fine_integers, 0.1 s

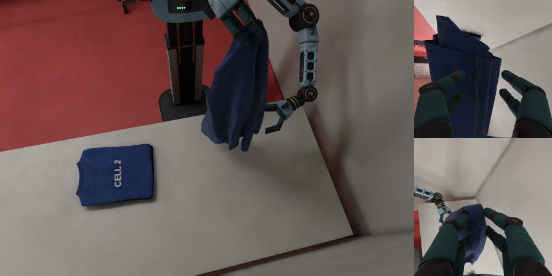R 536 61 821, 58 59 -56, 81 -35 47, 0, tips 17 -8 132, 19 7 133, -19 7 132, -19 -5 132. L 562 208 300, 30 -91 -28, 95 31 -1, 60, tips 19 38 131, 19 -38 131, -19 -38 131, -19 38 131. Base. Camera 989 -185 1362, -36 13 -93, 22 97 5
53590,6075,82112,-20676,-17385,-14318,0,1726,-831,13203,1857,716,13255,-1857,747,13233,-1857,-454,13173,56245,20828,30036,11377,15773,-8628,6001,1858,3843,13106,1857,-3778,13092,-1857,-3847,13092,-1857,3816,13065,0,0,0

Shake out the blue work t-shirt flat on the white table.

53565,6049,82150,-20667,-17393,-14327,0,1858,1943,11419,1857,-3227,10281,-1857,-3042,10332,-1857,3175,10271,56547,20207,29828,11586,15735,-8688,6001,1858,3844,13104,1857,-3791,13094,-1857,-3841,13089,-1857,3818,13062,-1,7,2
